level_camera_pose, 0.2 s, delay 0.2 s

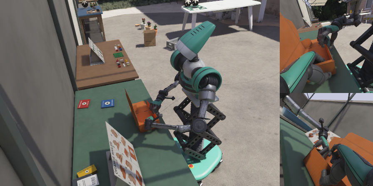R 28 1049 1348, -32 76 -56, -37 -65 -67, 30, tips 16 16 107, 16 78 108, 6 44 74, -10 40 66, -21 39 60. L 33 1086 1273, 42 86 30, 36 15 -92, 4, tips 15 -33 125, 22 -52 126, 4 -52 126, -13 -53 122, -28 -61 109. Base. Camera 1122, -4 53 85, 100 8 0
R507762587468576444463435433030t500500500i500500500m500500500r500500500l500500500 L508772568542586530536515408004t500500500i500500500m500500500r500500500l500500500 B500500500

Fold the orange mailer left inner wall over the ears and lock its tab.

R505758598469577445460436434049t499486518i499513518 L508773568542585532540514409006t500501500i500499500m500499500r500499500l500498500
